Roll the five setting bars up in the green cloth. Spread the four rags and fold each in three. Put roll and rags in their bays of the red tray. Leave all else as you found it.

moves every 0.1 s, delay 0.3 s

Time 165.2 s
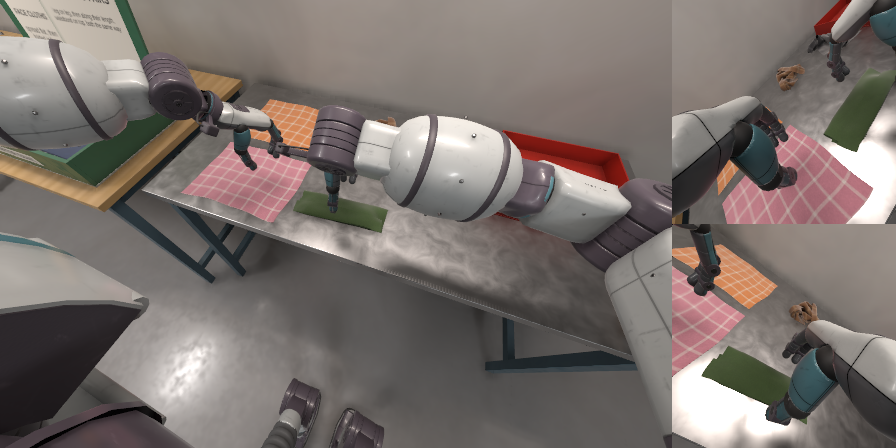C557 R503619350497600493530507595090t522503653i530613655m506613655e606572291 L450613376500600500431500428050t521477653i530407655m506407654e340537293 E524557

R514503501515493498500t500510500i500489500m500489500e522497484 L506502498504500499500
R514503501515493497500t499510500i500490500m500495500 L507502498504500499500
R514503501515492497500t499502500i500495500m500495500 L509502497504500498500
R514505501515492498500t500502500i500496500m500496500 L511503496505499497500
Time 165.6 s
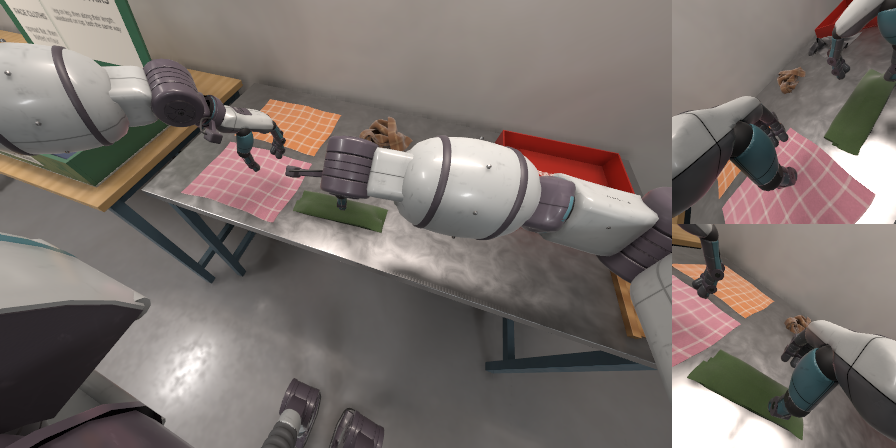C557 R508620351501599512522488597066t522515653i530602655m506601655e613571287 L453614375502600505431505428050t521477653i530407655m506407654e339537292 E524557

R514505501514493498500t500498500i500499500m500499500 L513503495505499496500
R512505500512494498500t501506499i500494499m500498499e516503482 L517505493506498496500
R510504500511495499500t500501500i500499500m500499500e514501485 L521506491507496495500
R508504501508496499500t500502500i500499500e511502487 L525507490507495493500
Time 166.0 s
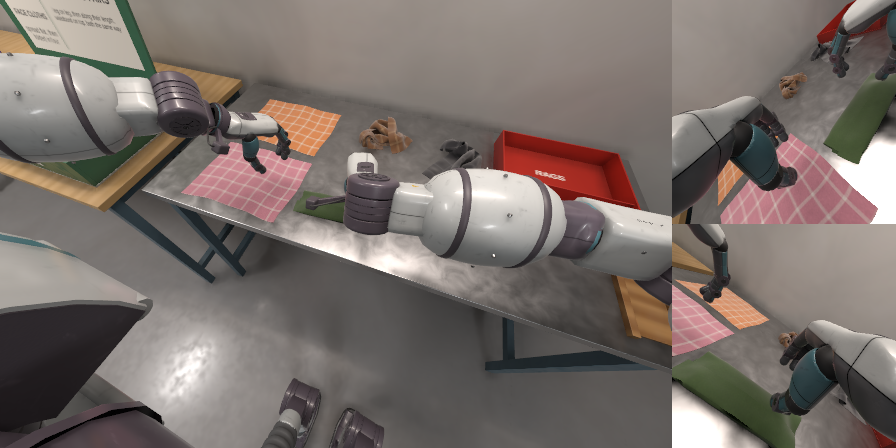C557 R514621353502595531512469595055t521520653i530594655m506595655e622571279 L456615374504599511431511428050t521477653i530407655m506407654e340537293 E524557

R506505500505498500500i500502500e507504490 L527508489507495493500
R505504500e504503494 L528508488507495493500
R503505499 L529509488508495492500
R502504500i500501500 L528509488507495492500
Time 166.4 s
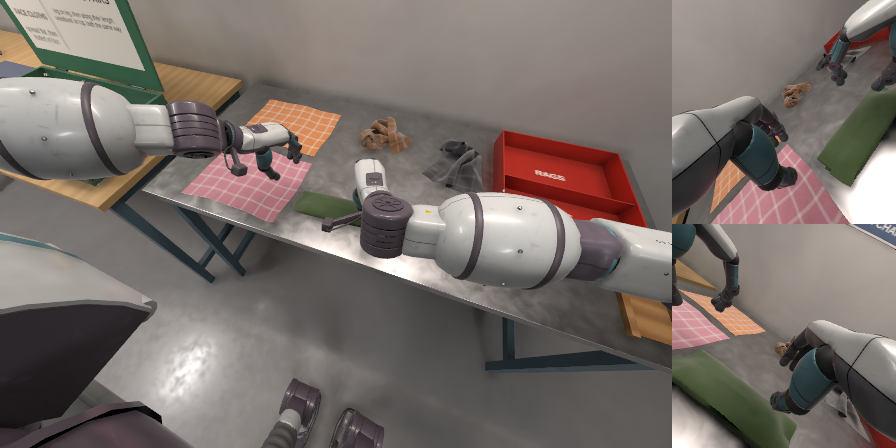C557 R518623354502589546503454589050t522522653i530592655m506593655e627573273 L466618371512597521437524426050t521477653i530407655m506407654e341540295 E524557

R501503500 L527508488507495493500
R501504499 L523508490506495494500
R502505499 L520509491505496495500
R502505499 L516508494504497496500
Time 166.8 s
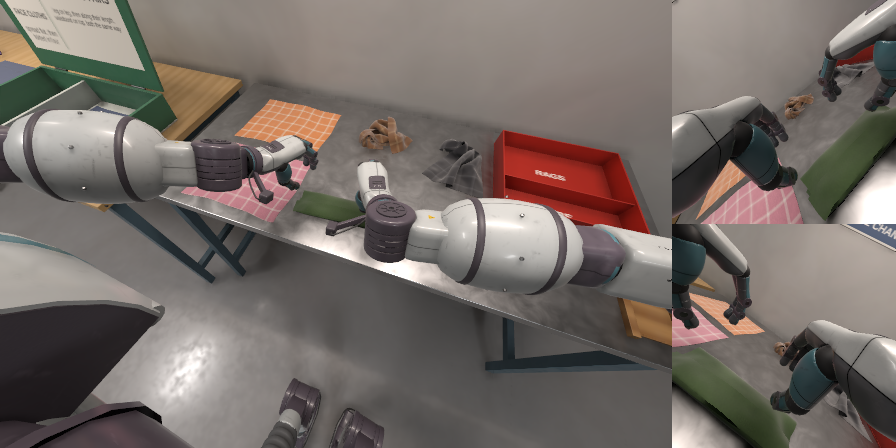C557 R519624353501588547503453588051t521522653i530593654m506593655e629574271 L478621366520593532446538425050t521477653i530407655m506407654e345547301 E524557

R501505500 L512508496
R500505500 L506508497501499499500
R499505500 L503508499
R499505500 L501508499
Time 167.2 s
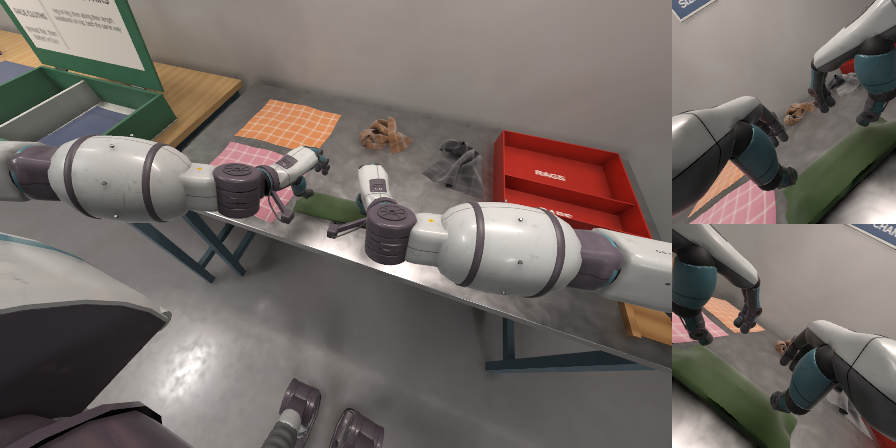C557 R520626353501588547503453588051t521522653i530593654m506593655e629575270 L486623363524589539453546425050t521477653i530407655m506407654e349557306 E524557

R500505500 L502508499
R501505500 L502508499
R501505500e500499500 L502507499
R500505500 L500505500
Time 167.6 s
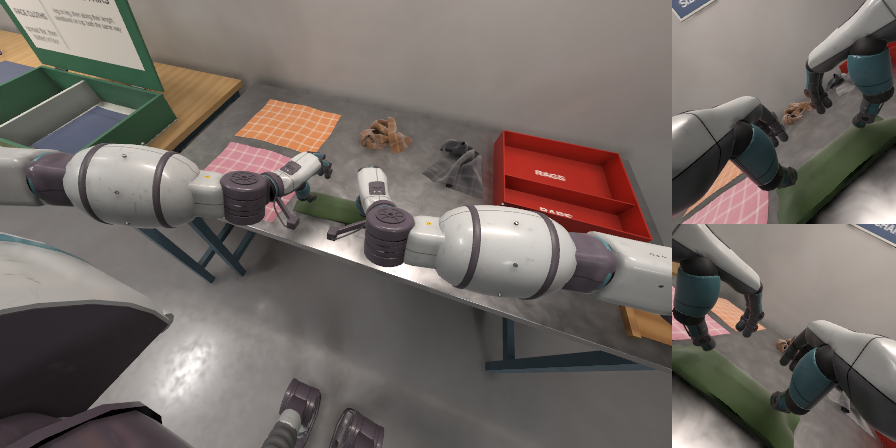C557 R520628353501588547503453588051t521522653i530593654m506593655e629576269 L488627363525588540454547425050t521477653i530407655m506407654e351560307 E524557

R499503500 L500504500
hold
hold
hold
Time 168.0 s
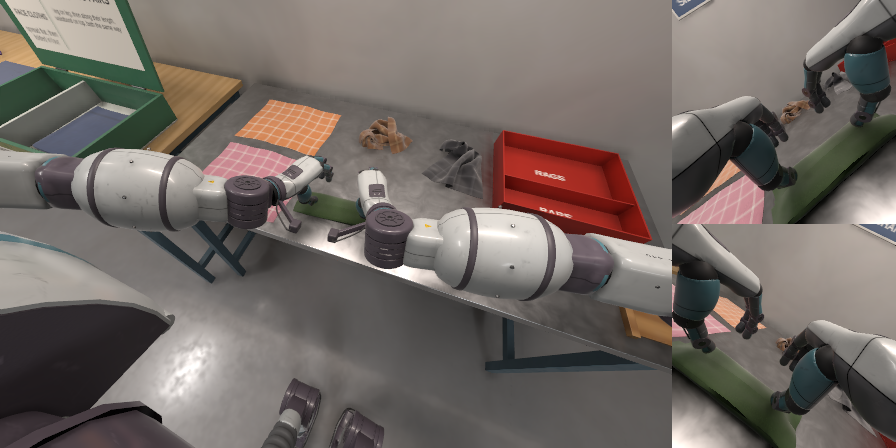C557 R520630353501588547503453588051t521522653i530593654m506593655e628577269 L489630363525588540454547425050t521477653i530407655m506407654e352562307 E524557

R500501500 L500501500
R500502500 L500503500
R500502500 L500504500
R500502500 L500504500
hold
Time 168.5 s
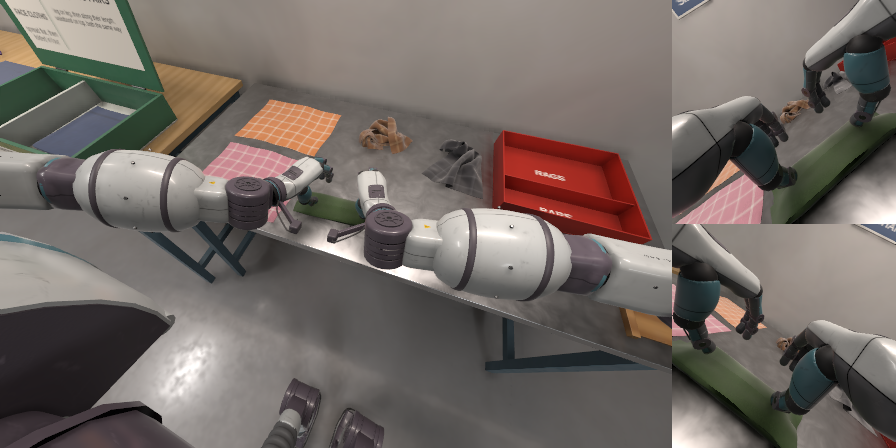C557 R520631353501588547503453588051t521522653i530593654m506593655e628577269 L489631363525588540454547425050t521477653i530407655m506407654e352563307 E524557

hold
hold
R500500499 L499500499
R499500497 L499500497
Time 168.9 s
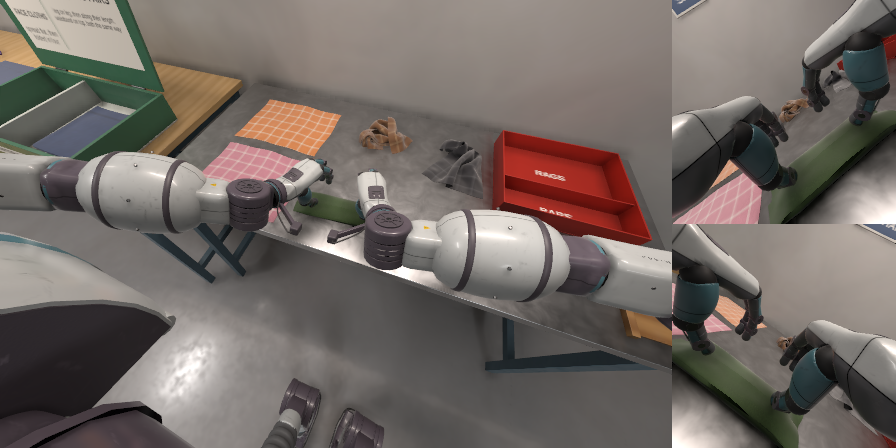C557 R520631353501588547503453588051t521522653i530593654m506593655e628578269 L489632363525588540454547425050t521477653i530407655m506407654e352563307 E524557

R498500496 L498500496
R498500495 L498500495
R497501494 L497500494
R497501494 L497501494
R497501494 L497501494
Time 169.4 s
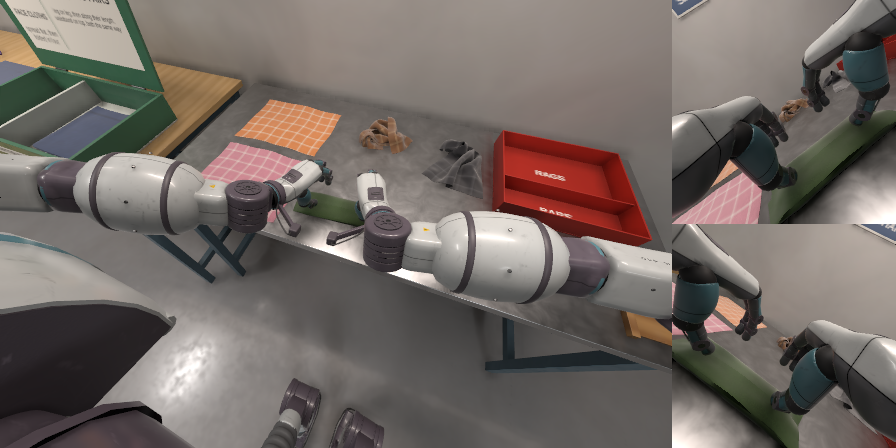C557 R519631352501588547503453588051t521522653i530593654m506593655e628578269 L488632361525588540454547425050t521477653i530407655m506407654e352563307 E524557

R498501494 L498501494
R498502494e499499501 L498501494
R497502495 L497502494
R497502495 L497502495
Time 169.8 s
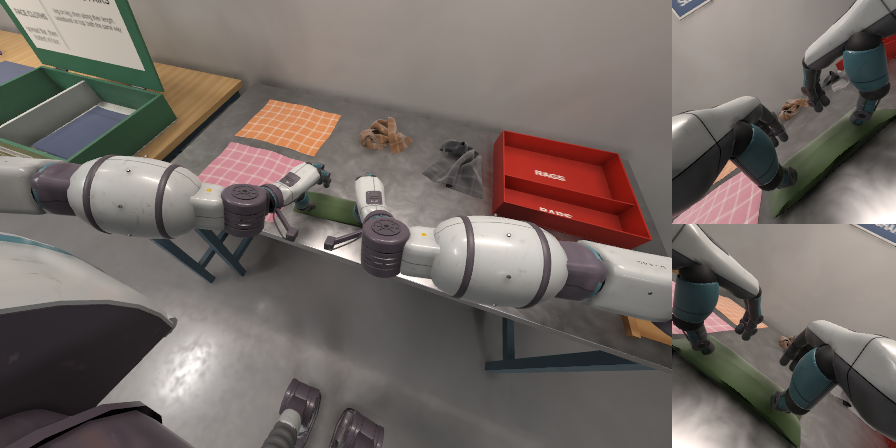C557 R518632349501588547503453588051t521522653i530593654m506593655e628580269 L487632359525588540454547425050t521477653i530407655m506407654e351562306 E524557

R497503494 L497503495
R498504495 L498503495
R498504495 L498504494
R498505496 L498504495
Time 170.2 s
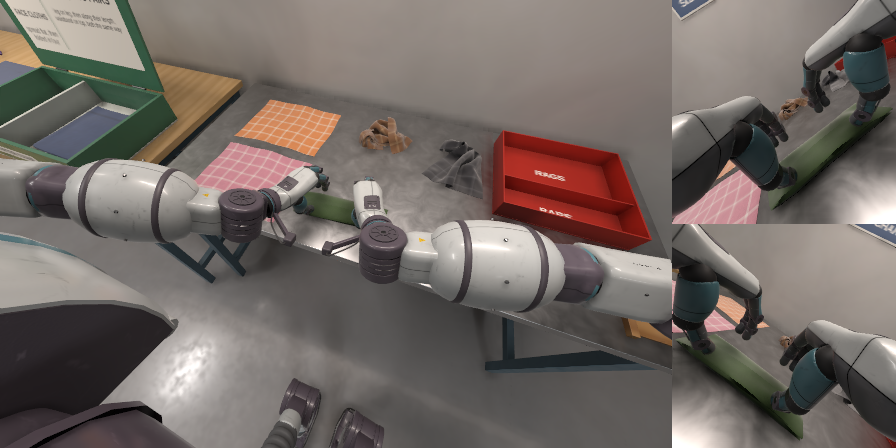C557 R517633347501588547503453588051t521522653i530593654m506593655e627580269 L486633357525588540454547425050t521477653i530407655m506407654e350562305 E524557

R498505496 L498504496
R498505497 L499504497
R499505497 L499505497
R499505497 L499505497
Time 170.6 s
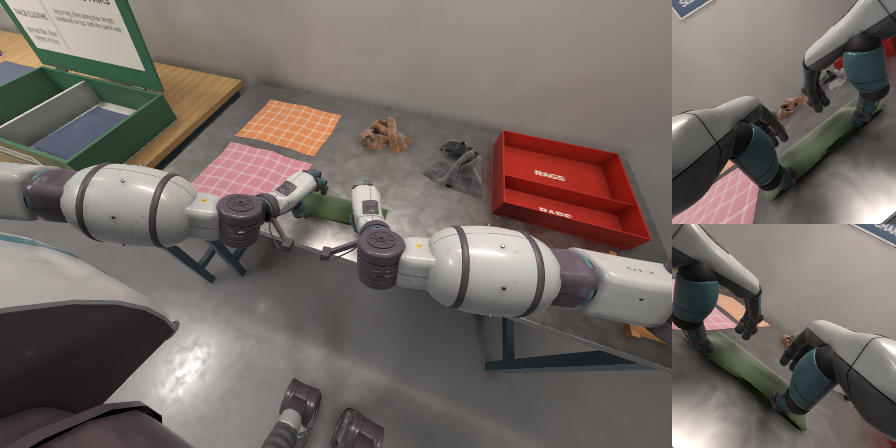C557 R516634345501588547503453588051t521522653i530593654m506593655e627582268 L485634355525588540453547425050t521477653i530407655m506407654e350562304 E524557

R499504496 L498504497
R498503496e499500502 L498502496
R497502495 L498501495
R497501495 L498501495
